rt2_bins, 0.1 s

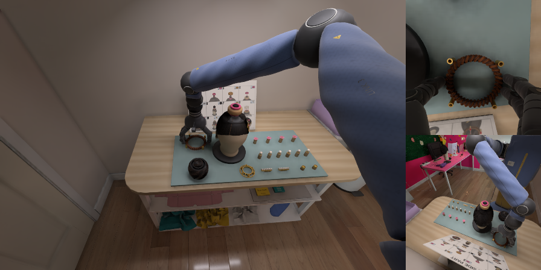R 777 184 33, 1 0 -100, -6 100 0, 119, tips 0 -71 176, 15 71 178, -15 71 178. Base. Camera 140 15 657, 73 15 -66, 20 -98 0

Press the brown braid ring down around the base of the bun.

0 128 128 128 128 128 128 67 128 128 128 128 126 128 128 127 128 128 128 128
